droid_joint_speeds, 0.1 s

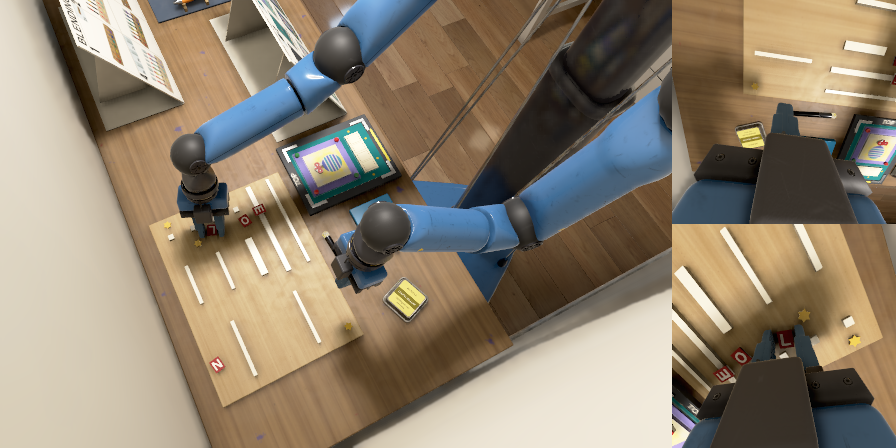R joints -4 44 36 14 -74 -68, 687 -121 22, 10 24 -97, 93 -36 1, 30. L joints -12 10 113 -2 -111 9, 503 131 134, 21 -1 -98, -4 -100 0, 0. Torso joints 720. Base. Camera 686 328 1022, -23 -32 -92, -89 45 6

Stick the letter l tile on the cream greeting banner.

[0.00, 0.00, -0.01, 0.00, 0.00, 0.00, 0.85, 0.00, 0.00, 0.00, 0.00, 0.00, 0.00, 1.00, 0.000, 0.000, 0.000, 0.00]
